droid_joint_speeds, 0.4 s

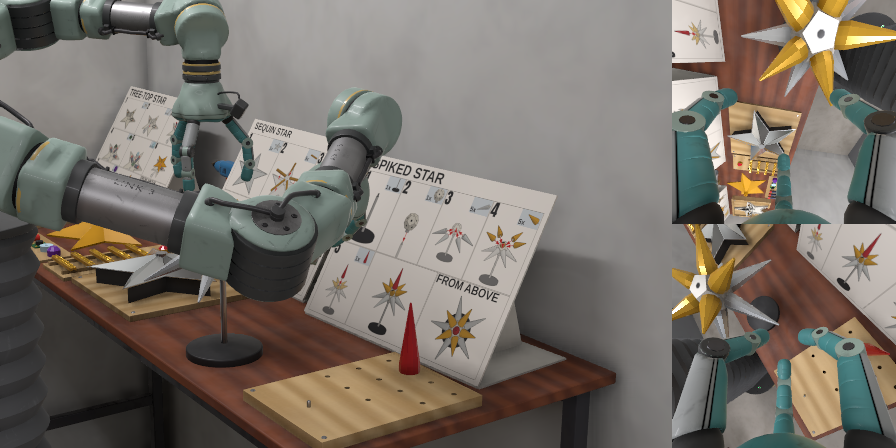R joints 60 52 -41 91 -117 103 -100, 552 -263 195, 18 57 -80, 22 -82 -54, 40, tips 0 -28 147, 24 14 147, -24 15 147. L joints 108 7 -103 70 -103 104 -122, 560 3 248, 0 0 -100, -86 -51 0, 114, tips 0 64 147, 57 -32 146, -56 -33 147. Torso joints 381. Base. Camera -465 -1342 595, 68 69 -25, 72 -70 0

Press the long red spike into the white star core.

[0.67, -0.46, -0.95, -1.12, -0.68, 0.38, -0.43, 0.72, 0.000, 0.000, 0.000, 0.000, 0.000, 0.000, 0.000, 0.000, 0.000, 0.10, 0.60, -0.04, 0.65, -0.03, -0.03, 0.04, 0.20, 0.000, 0.000, 0.000, 0.000, 0.000, 0.000, 0.000, 0.000, 0.000, 0.000, 0.000, 0.000, 0.000]
